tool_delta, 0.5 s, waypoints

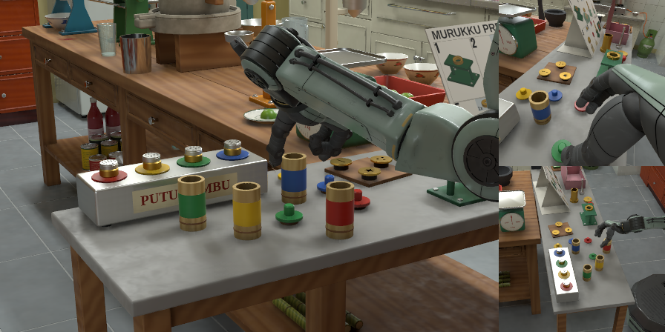R 73 387 1287, -23 87 44, 87 -3 50, 67, tips 20 13 149, 31 99 150, 8 99 150, -13 48 80. Camera 520, -1 30 95, 100 2 0

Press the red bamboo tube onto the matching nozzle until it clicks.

R417532474488512525498t500501500i500499500m500498500r500500500
